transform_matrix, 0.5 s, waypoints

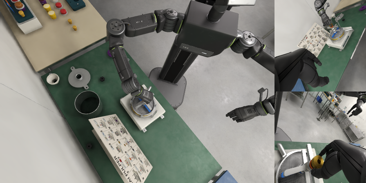R 479 -201 984, 1 -1 -100, -12 99 -1, 23, tips 13 14 105, 13 63 105, 5 37 57, -8 35 50, -18 33 46. L 463 239 1102, 0 0 -100, -50 87 0, 22, tips 12 -15 104, 12 -63 105, 5 -36 62, -8 -34 55, -18 -33 50. Base. Camera 789 -224 1844, -36 -4 -93, -29 95 7
right matrix: -0.992 -0.123 0.005 0.479 -0.123 0.992 -0.012 -0.201 -0.004 -0.013 -1.000 0.984; gripper: 0.023; thumb: 0.013 0.014 0.105; index: 0.013 0.063 0.105; middle: 0.005 0.037 0.057; ring: -0.008 0.035 0.050; little: -0.018 0.033 0.046
left matrix: -0.866 -0.500 0.004 0.463 -0.500 0.866 0.000 0.239 -0.004 -0.002 -1.000 1.102; gripper: 0.022; thumb: 0.012 -0.015 0.104; index: 0.012 -0.063 0.105; middle: 0.005 -0.036 0.062; ring: -0.008 -0.034 0.055; little: -0.018 -0.033 0.050
base: 0.000 0.000 0.000

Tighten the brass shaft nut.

right matrix: -0.876 -0.482 0.001 0.478 -0.482 0.876 -0.008 -0.199 0.003 -0.008 -1.000 0.986; thumb: 0.013 0.015 0.105; index: 0.012 0.064 0.105; middle: 0.005 0.036 0.062; ring: -0.008 0.034 0.054; little: -0.017 0.033 0.048
left matrix: -0.866 -0.500 0.004 0.463 -0.500 0.866 0.000 0.239 -0.003 -0.002 -1.000 1.102
